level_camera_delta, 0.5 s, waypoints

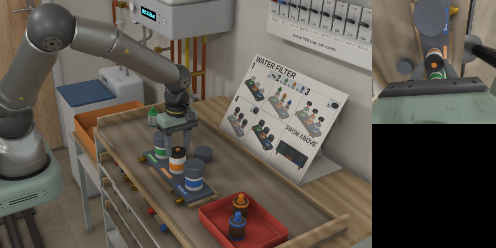R -24 647 1060, 0 100 0, -86 0 -50, 48. Camera 752, 0 47 88, 100 0 0

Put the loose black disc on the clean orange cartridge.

R500505501500500500515
